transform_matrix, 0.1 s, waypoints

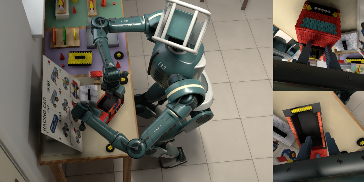R 351 57 131, 0 0 -100, -75 67 0, 34. L 438 91 104, -40 -40 -82, 71 -70 0, 34. Base. Camera 482 970 1673, -14 -51 -85, -98 22 3
right matrix: -0.666 -0.746 0.004 0.351 -0.746 0.666 0.000 0.057 -0.003 -0.004 -1.000 0.131; gripper: 0.034
left matrix: 0.576 0.711 -0.402 0.438 0.585 -0.703 -0.404 0.091 -0.570 -0.003 -0.821 0.104; gripper: 0.034
base: 0.000 0.000 0.000

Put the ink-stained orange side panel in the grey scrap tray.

right matrix: -0.697 -0.717 0.002 0.343 -0.717 0.697 0.002 0.064 -0.003 0.000 -1.000 0.131
left matrix: 0.573 0.712 -0.406 0.437 0.592 -0.702 -0.396 0.091 -0.567 -0.013 -0.824 0.099
base: 0.000 0.000 -0.001
